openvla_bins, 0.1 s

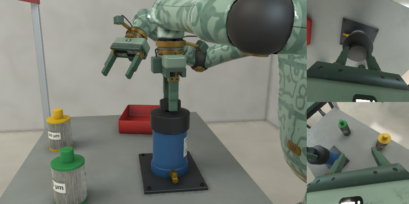R -107 -88 880, -38 83 -41, -85 -14 50, 79. L 42 2 729, 1 96 27, 17 27 -95, 50. Base. Camera 386, -1 -96 -27

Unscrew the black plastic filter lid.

128 128 128 128 128 128 183 128 128 128 128 90 118 87 128 128 128
